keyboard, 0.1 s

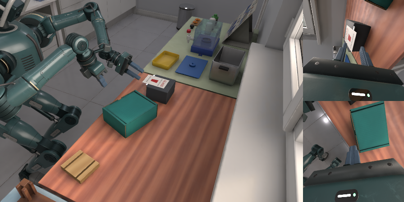R -167 561 783, 33 92 19, 69 -10 -71, 0. L -27 644 992, 86 36 -37, -33 93 15, 40. Base. Camera 733, 3 63 77, 100 -5 0

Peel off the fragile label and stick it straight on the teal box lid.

L> d7 f1 s3
